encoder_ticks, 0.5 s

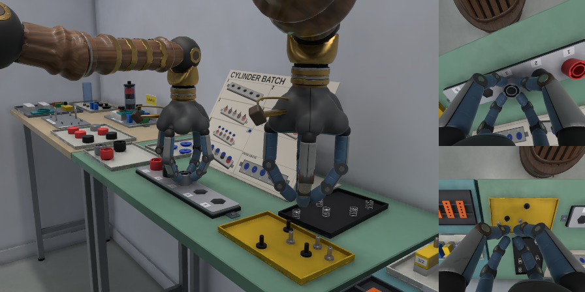R joints 81 61 -109 114 55 -86 -5, 519 -384 114, 0 0 -100, 71 70 0, 18, tips 0 -19 179, 18 0 178, 0 19 179, -18 0 178. L joints -91 47 103 101 -46 -88 -81, 521 -3 43, 0 0 -100, -42 91 0, 34, tips 0 26 178, 27 0 178, 0 -28 178, -27 0 178. Torso joints 551. Base. Camera 11 -828 371, 58 77 -26, 80 -60 1
2973,2741,803,3350,2679,1065,1988,18,0,-19,179,18,0,178,0,19,179,-18,0,178,1011,2587,3219,3199,1528,1043,1126,34,0,26,178,27,0,178,0,-28,178,-27,0,178,551,0,0,2048

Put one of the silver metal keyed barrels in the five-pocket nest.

2972,2741,803,3350,2679,1065,1987,18,0,-19,179,19,0,178,0,19,179,-19,0,179,1011,2586,3220,3196,1530,1046,1127,41,0,30,178,30,0,178,0,-31,178,-30,0,177,551,0,0,2048
